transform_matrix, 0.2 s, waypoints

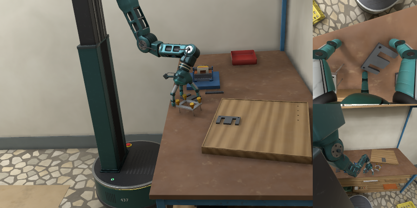R 390 -201 15, 0 0 -100, 67 74 0, 128, tips 0 -71 153, 63 37 152, -63 36 152. Base. Camera 622 -1857 774, -20 88 -42, 98 18 -10
matrix: -0.741 0.672 0.000 0.390 0.672 0.741 -0.002 -0.201 -0.001 -0.002 -1.000 0.015; gripper: 0.128; thumb: 0.000 -0.071 0.153; index: 0.063 0.037 0.152; middle: -0.063 0.036 0.152
base: 0.000 0.000 0.000

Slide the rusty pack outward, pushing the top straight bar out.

gripper: 0.126; index: 0.061 0.035 0.152; middle: -0.062 0.036 0.152
